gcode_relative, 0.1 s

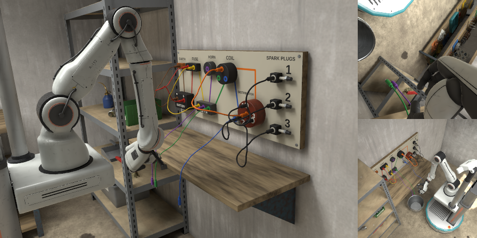R 445 188 754, 68 57 -46, -74 51 -44, 17, tips 24 40 155, 25 94 157, 9 62 105, -14 57 94, -30 56 84. Base. Camera -118 -1049 1315, 49 83 -26, 85 -52 -7

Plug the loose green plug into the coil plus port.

G91 G1 X0.2 Y0.9 Z-8.0 A2.1 B2.0 C-2.8 S16.8
